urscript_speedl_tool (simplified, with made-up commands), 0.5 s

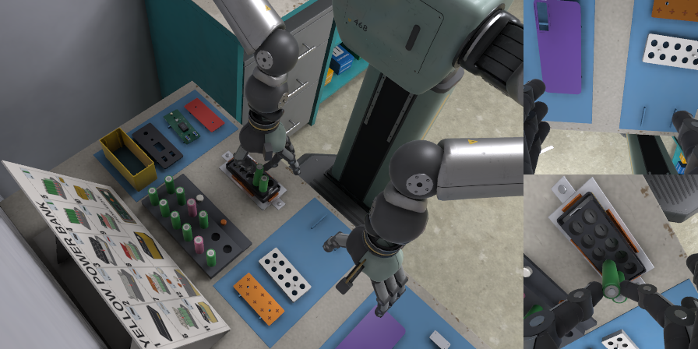R 48 877 553, 0 100 -4, 98 1 20, 13, tips 0 -15 144, 23 78 145, 0 15 146, -23 78 145. L 222 812 293, 0 100 0, -69 0 72, 123, tips 0 71 145, 23 -69 147, 0 -69 147, -23 -69 147. Base. Camera 968, 5 85 52, 100 -6 0

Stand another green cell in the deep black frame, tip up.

right: speedl(in_tool([-0.004, -0.008, 0.027, -0.08, 0.06, 0.00]), a=5)
right: rq_move(231)
right: set_thumb([0.000, -0.023, 0.008])
right: set_index([0.000, 0.000, 0.000])
right: set_middle([0.000, 0.034, 0.012])
right: set_ring([0.000, 0.000, 0.000])
left: speedl(in_tool([0.000, 0.000, 0.000, 0.00, 0.00, 0.00]), a=5)
left: rq_move(8)
left: set_thumb([0.000, 0.000, 0.000])
left: set_index([0.000, 0.000, 0.000])
left: set_middle([0.000, 0.000, 0.000])
left: set_ring([0.000, 0.000, 0.000])
set_base([0.000, 0.000, 0.000])
